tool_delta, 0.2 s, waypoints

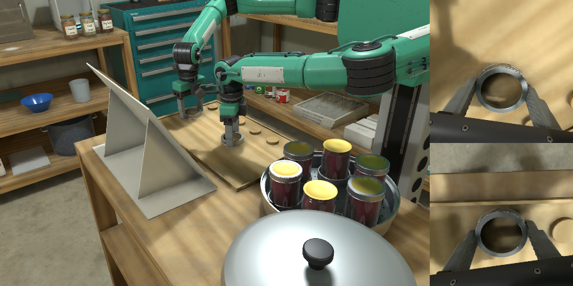R -109 523 1174, 0 100 0, 74 0 67, 70. L 28 522 969, 0 100 -1, 26 1 97, 71. Base. Camera 1326, -2 49 87, 100 5 0

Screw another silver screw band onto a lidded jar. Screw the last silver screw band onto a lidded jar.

R490500483499501494492 L495494484500501494490 B500500500
